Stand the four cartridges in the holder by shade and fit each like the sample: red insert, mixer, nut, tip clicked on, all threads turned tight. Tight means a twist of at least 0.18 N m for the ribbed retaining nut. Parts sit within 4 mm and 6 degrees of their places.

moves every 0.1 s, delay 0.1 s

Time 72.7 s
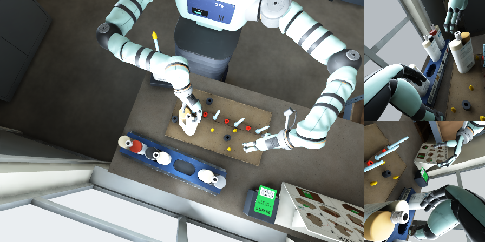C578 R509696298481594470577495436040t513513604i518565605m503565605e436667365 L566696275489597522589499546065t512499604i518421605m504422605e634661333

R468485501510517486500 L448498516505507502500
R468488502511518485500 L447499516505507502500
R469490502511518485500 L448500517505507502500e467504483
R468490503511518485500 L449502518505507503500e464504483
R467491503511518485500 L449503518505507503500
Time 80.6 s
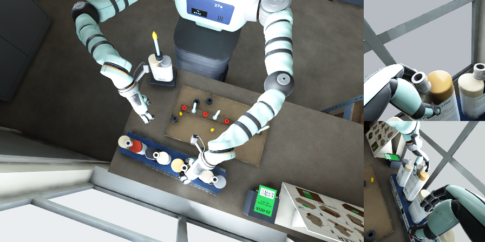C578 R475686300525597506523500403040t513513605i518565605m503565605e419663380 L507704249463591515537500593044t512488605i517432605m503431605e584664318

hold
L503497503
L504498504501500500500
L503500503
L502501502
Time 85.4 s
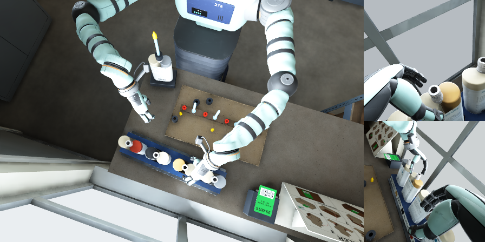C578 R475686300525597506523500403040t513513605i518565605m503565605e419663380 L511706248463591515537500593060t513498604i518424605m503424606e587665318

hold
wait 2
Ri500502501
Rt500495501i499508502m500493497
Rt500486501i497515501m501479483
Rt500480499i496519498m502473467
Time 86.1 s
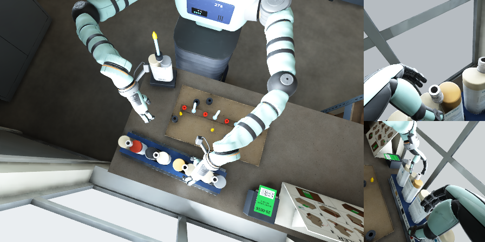C578 R475686300525597506523500403045t513507606i517574607m503555600e419663380 L511706248463591515537500593060t513498604i518424605m503424606e587665318

Rt500483498i496515497m501482467
Rm501492478
Rt500495499m500499490
Ri500501500m500499495
Rm500500497
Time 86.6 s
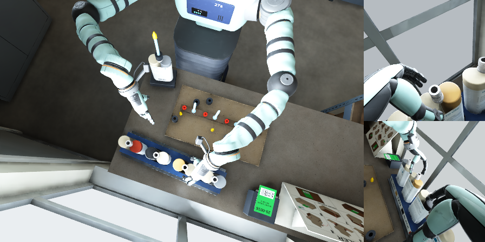C578 R475686300525597506523500403061t513490603i513589604m505536564e419663380 L511706248463591515537500593060t513498604i518424605m503424606e587665318

hold
Li500499500
Lt500503500i499496500m500510497
Lt500508500i497491500m501530483
Lt500511499i496489499m502535468
Lt500510498i496492498m502525466
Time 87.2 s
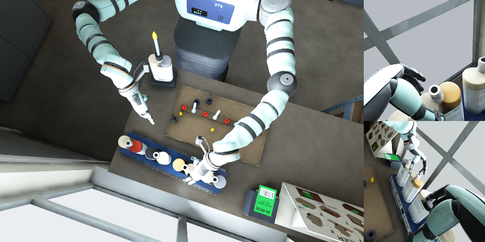C578 R475686300525597506523500403061t513489603i513589604m505537563e419663380 L511706248463591515537500593058t513505604i515415605m504454588e587665318

Lt500506499
Lm500503490
Lm500501494
Li500497499
Lm500500497
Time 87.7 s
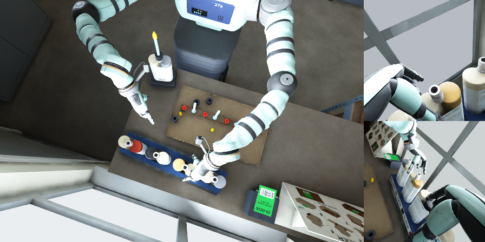C578 R475686300525597506523500403061t513489603i513589604m505537563e419663380 L511706248463591515537500593059t512511603i513414605m505464564e587665318

hold
L506498501t500495502i500507501
L517498500500500499500t500489501i500512501
L530499502499500498500t500488501i500511500
L541499508498501497500t500488500i500506499
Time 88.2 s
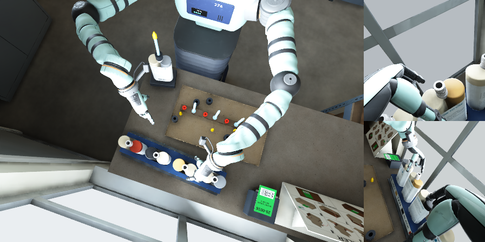C578 R475686300525597506523500403061t513489603i513589604m505537563e419663380 L518706248464592515537500593044t513501605i513425606m505464562e593664318

L546499516498501496500t500490500i500507499
L546500524498501495500t500489500i500511500e547487511
L544502531498501494500t500489500i500511500
L540503536498501493500t500491500i500505500
L536505539498502493500t500499499i500505499
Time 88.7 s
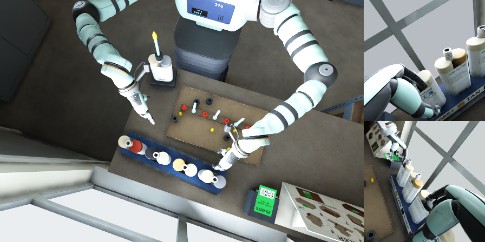C578 R475686300525597506523500403061t513489603i513589604m505537563e419663380 L540707259472595511538501592024t513487605i513437606m505464562e615659323

L532508542498502493500t501486497i502518496m500500498
L529512544498502492500t500498500i500502500m500499500
L525515545497502492500t501490498i501508498m500499500
L520520544497501493500t500504501i499492501m500500501
L515526544498501493500i499494501
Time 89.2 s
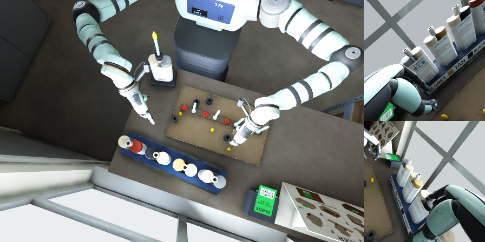C578 R475686300525597506523500403061t513489603i513589604m505537563e419663380 L556714282486599505541501591009t513477603i514447604m505463562e635655335

L510532542498502493500t499505501
L505537538498502494500
L501539532499501495500
L498541526499501495500
L497537518499501496500e488521488
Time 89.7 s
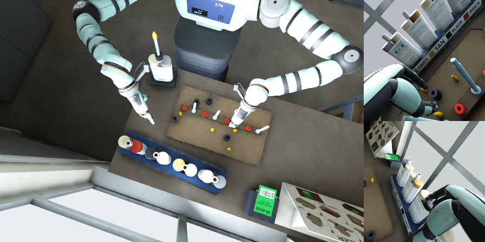C578 R475686300525597506523500403061t513489603i513589604m505537563e419663380 L560737302498600501543500590018t513482604i513440605m505463562e639664337

L497529510499500498500
L498518505499500499500
L500507503
hold
L500498501
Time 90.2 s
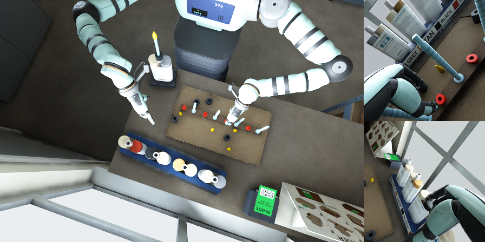C578 R475686300525597506523500403061t513489603i513589604m505537563e419663380 L559746305500600500544500590018t513482604i513440605m505463562e636669335

hold
hold
hold
L499499499
hold
hold
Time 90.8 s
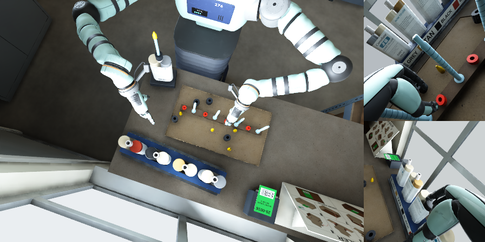C578 R475686300525597506523500403061t513489603i513589604m505537563e419663380 L559746304500600500544500590018t513482604i513440605m505463562e636669334

hold
L500506502
L501514503
L501516502
L501515501
L500512501
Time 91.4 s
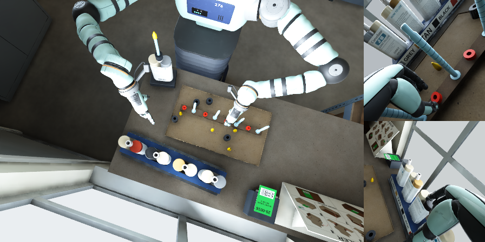C578 R475686300525597506523500403061t513489603i513589604m505537563e419663380 L559751305500600500544500590018t513482604i513440605m505463562e636673334

L500509502
hold
L500500501
hold
hold
Lt500497500i500502500
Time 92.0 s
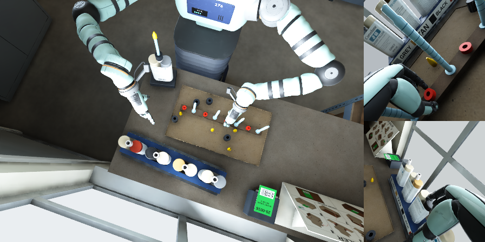C578 R475686300525597506523500403061t513489603i513589604m505537563e419663380 L559756305500600500544500590018t513482604i513440605m505463562e635676334

L500498501500499500500t500495500i500505500
Lt500495500
Lt500496500i500505500
Lt500496500i500505500
Lt500496500i500505500
Lt500501500i500501500
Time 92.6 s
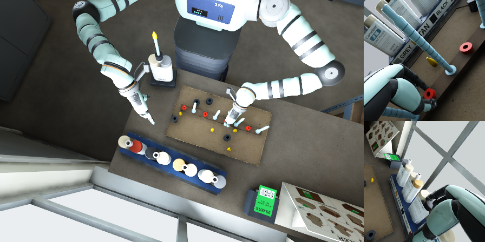C578 R475686300525597506523500403061t513489603i513589604m505537563e419663380 L559756305500600500543500590009t513476605i513445606m505464562e635676334

L500498501t500496499i501505499
L500493501t501492498i502509497m500500498
L500487501500501500500t501489497i502511497m500500497
L499483499
L498481496500499500500t501489497i501510497m500500497
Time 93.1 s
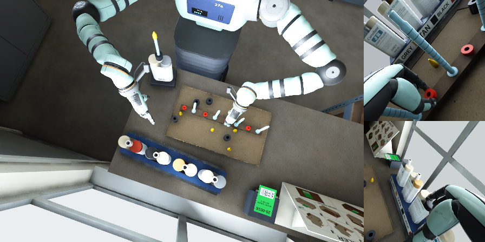C578 R475686300525597506523500403061t513489603i513589604m505537563e419663380 L559752305500600500544500590007t513475604i514448605m505463560e636673334

L496476488500497500500
L493470479500496500500m500500497e491482494
L489466472500495500500e486480491
L487464467500493500500
L487463464499492500500m500500498
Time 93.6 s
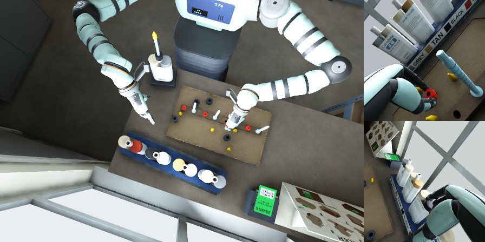C578 R475686300525597506523500403061t513489603i513589604m505537563e419663380 L556738294500600500537500593007t513475604i513447605m505463556e631664331

L487463463499491500500
L487464462500490500500
L487465462500490500500m500499498
L486466462499490500500
L486466461499490500500
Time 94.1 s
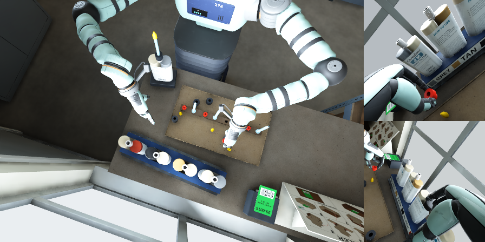C578 R475686300525597506523500403061t513489603i513589604m505537563e419663380 L549720274500600501522499598007t513475604i513447605m505463554e622658326

L486467461499491499500
L486468460499491500500
L486469459498491500500
L486471459498492500500
L487476463498494500500
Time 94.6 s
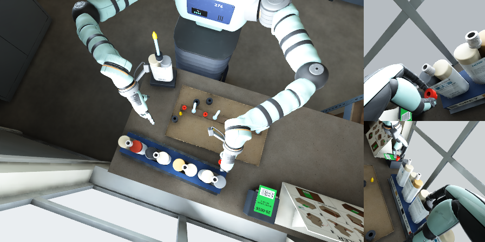C578 R475686300525597506523500403061t513489603i513589604m505537563e419663380 L541702249500600501503499600007t513475604i513447605m505462553e598655319

L489482469498496500500
L494493479499497499500
L497502489
L500504496
hold
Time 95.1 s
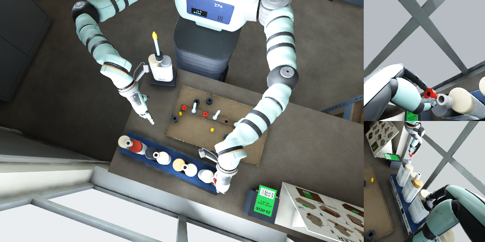C578 R475686300525597506523500403061t513489603i513589604m505537563e419663380 L536697236500600501497499600007t513475604i513447605m505462553e583657319

hold
L501499502499499500500
hold
hold
hold
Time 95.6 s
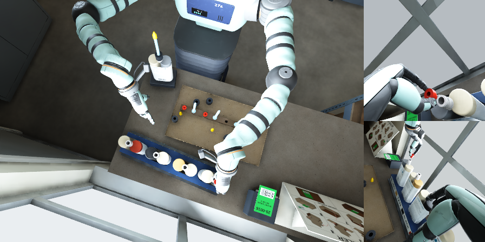C578 R475686300525597506523500403061t513489603i513589604m505537563e419663380 L537697236500600500496500600007t513475604i513447605m505462553e583657319

hold
L502498503
hold
hold
hold
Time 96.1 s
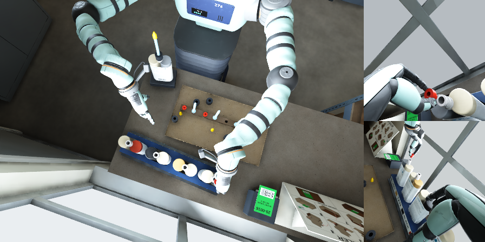C578 R475686300525597506523500403061t513489603i513589604m505537563e419663380 L537697236500600499496501600007t513475604i513447605m505462553e583657319

L500500505
L498501509e503497501
L498501509499500501500
L498500508
L499502506
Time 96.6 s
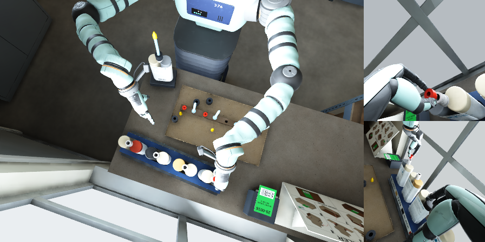C578 R475686300525597506523500403061t513489603i513589604m505537563e419663380 L536698239500600498496502600007t513475604i513447605m505462553e586655319

L500503503
L501502502
hold
hold
hold
L500498501
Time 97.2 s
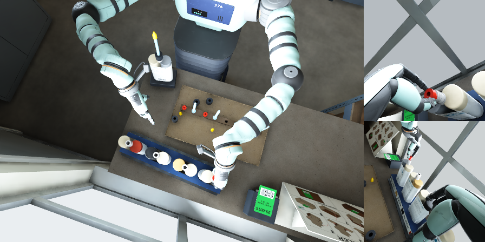C578 R475686300525597506523500403061t513489603i513589604m505537563e419663380 L536700240499600499496501600007t513475604i513447605m505462553e587656319

hold
hold
L501499501
L501501501
L500502502
L500501502
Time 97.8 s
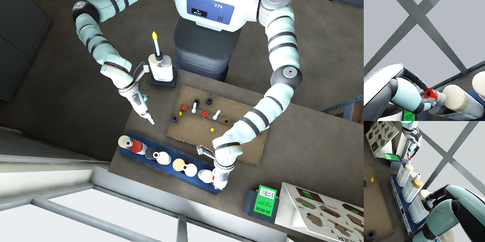C578 R475686300525597506523500403061t513489603i513589604m505537563e419663380 L535700239499600499496501600007t513475604i513447605m505462553e586656319

hold
hold
L501495501
L501491501
L504490499
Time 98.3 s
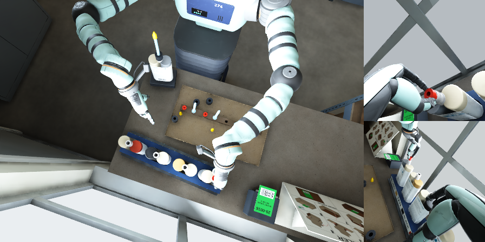C578 R475686300525597506523500403061t513489603i513589604m505537563e419663380 L535700239499600499496501600007t513475604i513447605m505462553e586656319

L506491498
L505494499
hold
hold
hold
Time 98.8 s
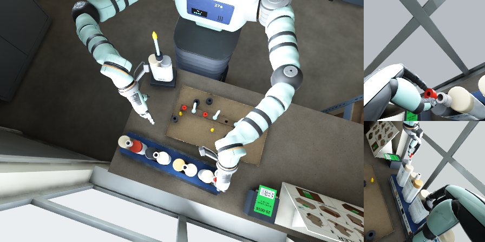C578 R475686300525597506523500403061t513489603i513589604m505537563e419663380 L537697238499600499496501600007t513475604i513447605m505462553e586655319

L498501504
L496504506499500499500
L497504505
L499503503
L500502502
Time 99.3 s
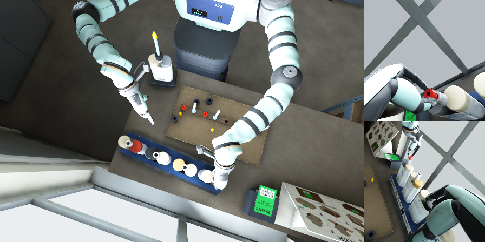C578 R475686300525597506523500403061t513489603i513589604m505537563e419663380 L535699239500600498496502600007t513475604i513447605m505462553e586656319

hold
hold
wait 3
L501501502
L501503502
hold
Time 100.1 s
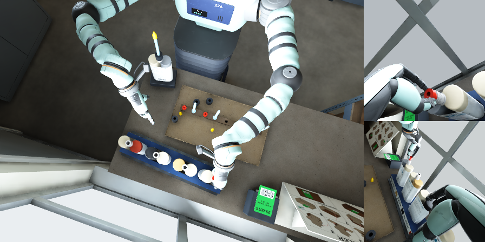C578 R475686300525597506523500403061t513489603i513589604m505537563e419663380 L535701239500600498496502600007t513475604i513447605m505462553e586656319

hold
hold
L500495502
L501490501
L504489499
L506492497
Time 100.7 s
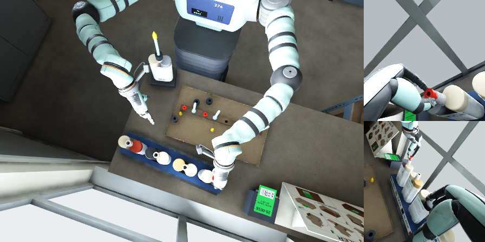C578 R475687300525597506523500403061t513489603i513589604m505537563e419663380 L535699239500600498496502600007t513475604i513447605m505462553e586656319

L505495498
hold
hold
hold
L498501505
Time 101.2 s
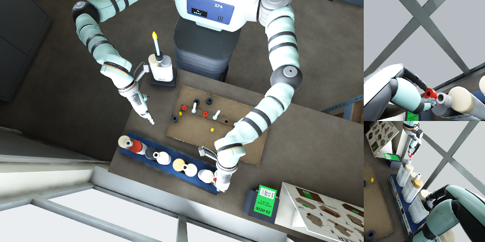C578 R475686300525597506523500403061t513489603i513589604m505537563e419663380 L537697238500600498496502600007t513475604i513447605m505462553e586656319

L496503507500500501500
L497504505
L499503502
L500502501
L501500502
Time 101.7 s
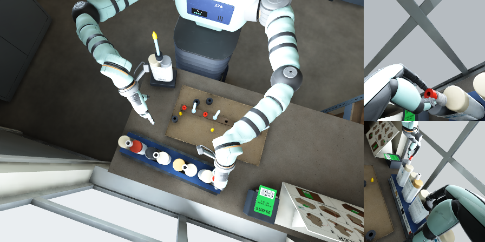C578 R475686300525597506523500403061t513489603i513589604m505537563e419663380 L535700239500600498496502600007t513475604i513447605m505462553e586656318

hold
hold
L501498501
hold
hold
L501499501
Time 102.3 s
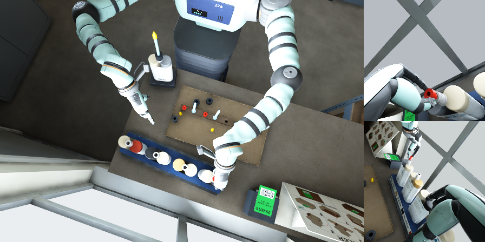C578 R475686300525597506523500403061t513489603i513589604m505537563e419663380 L536700239500600498496502600007t513475604i513447605m505462553e587656318

L501501502
L501503502
hold
hold
hold
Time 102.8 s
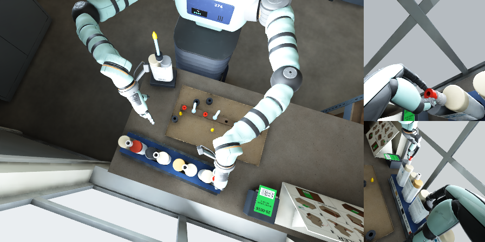C578 R475686300525597506523500403061t513489603i513589604m505537563e419663380 L536701239499600498496502600007t513475604i513447605m505462553e587657318

L500495501
L501491501
L504489499
L506491497
L504494499
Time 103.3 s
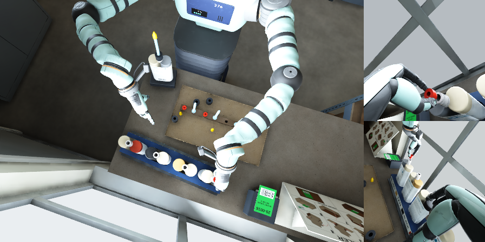C578 R475686300525597506523500403061t513489603i513589604m505537563e419663380 L537698237499600498496502600007t513475604i513447605m505462553e586656319

L502497501
hold
hold
L498501503
L496503504
L498504503
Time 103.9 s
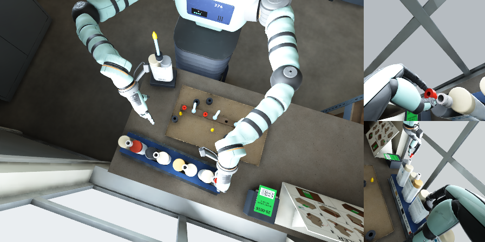C578 R475686300525597506523500403061t513489603i513589604m505537563e419663380 L536698238500600498496502600007t513475604i513447605m505462553e586656319

L500503502
L501501502
hold
L501499502
hold
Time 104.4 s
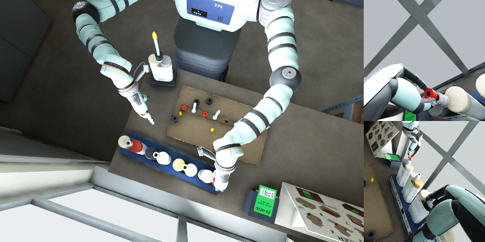C578 R475686300525597506523500403061t513489603i513589604m505537563e419663380 L536700238500600498496502600007t513475604i513447605m505462553e586657318

hold
L500498502
L500498503
L500499503
L501500502
L501502501
L501503501
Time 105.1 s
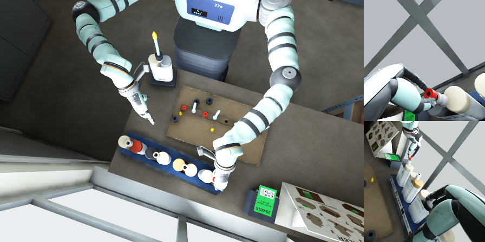C578 R475686300525597506523500403061t513489603i513589604m505537563e419663380 L536700238500600498496502600007t513475604i513447605m505462553e586657318

L500502502
hold
hold
L501498502
hold
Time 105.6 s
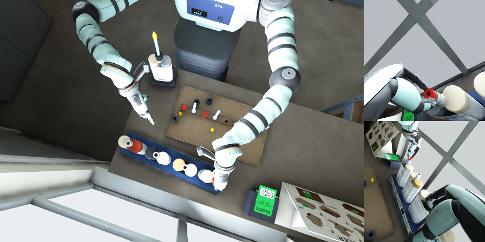C578 R475686300525597506523500403061t513489603i513589604m505537563e419663380 L536701238500600498496502600007t513475604i513447605m505462553e586658318

L501500502
L501502502
L501503502
L501502502
hold
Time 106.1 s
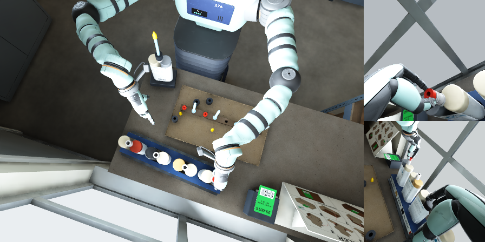C578 R475686300525597506523500403061t513489603i513589604m505537563e419663380 L536703238499600498496502600007t513475604i513447605m505462553e586658318

hold
L500498502
hold
hold
hold
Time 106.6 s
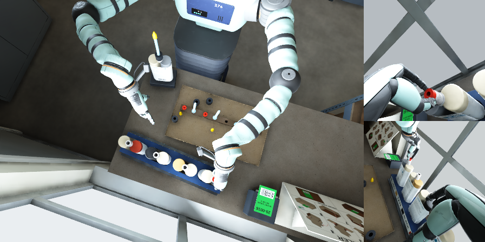C578 R475686300525597506523500403061t513489603i513589604m505537563e419663380 L536703238500600498496502600007t513475604i513447605m505462553e586659318

L500498502500501500500t501495499i501506499
Lt500499500i500501500
Lt500501500i500499500
Lt500502500i500499500
Lt500502500i500498500
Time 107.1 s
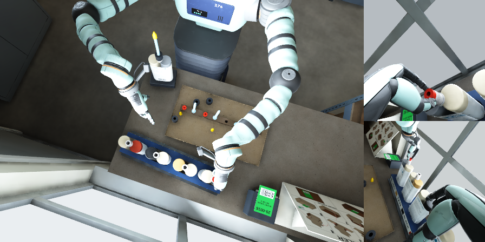C578 R475686300525597506523500403061t513489603i513589604m505537563e419663380 L536703238499600498497502600009t513476604i513445606m505462553e586659318

L501497502t500503500i500498500
L501488502t500505500i500494499m500501503
L502479502m500501506
L505479505500501500500i500497500m500501506e500490501
L509487509501503501500m500500505e511492501
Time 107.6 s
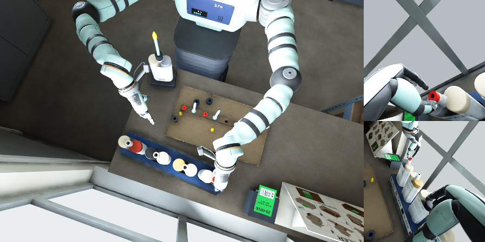C578 R475686300525597506523500403061t513489603i513589604m505537563e419663380 L536698238499600498497502600017t513481604i513440605m505464557e587655319

L517500515503508503500m500500504e529498501
L526513522506513505500m500500502
L532521526508518508500m500500502
L535527528509522509500
L533527527509524510500
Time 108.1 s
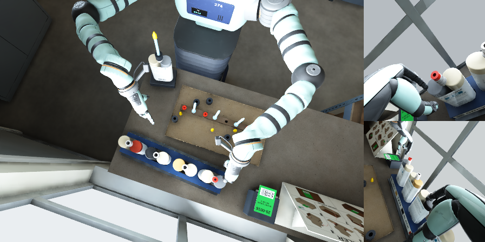C578 R475686300525597506523500403061t513489603i513589604m505537563e419663380 L546701247493600506516495599017t513482604i513439606m505464562e606656321

L529526525510524510500
L527525524510524510500
L526526523510525510500
L527527523511526511500
L527529524511527511500
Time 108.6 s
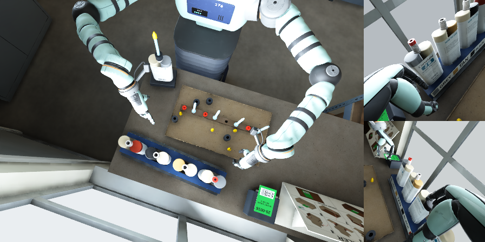C578 R475686300525597506523500403061t513489603i513589604m505537563e419663380 L561716261483594529559486580017t513482604i513440606m505464562e625669327

L527531526511528512500
L527531527511528512500e488538499
L526531527510526511500e482541498
L525533527510524509500e477538499
L523533528509521508500e477534499
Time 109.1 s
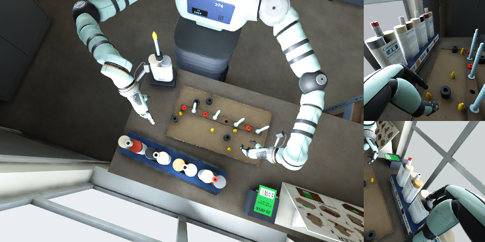C578 R475686300525597506523500403061t513489603i513589604m505537563e419663380 L576733275485583554592492538017t513482604i513440606m505464562e624687329

L521531528507517507500e480530501
L515526524505513504500e485522503
L508520520503508502500e490516503
L503510512502504501500e493509501
L500502506
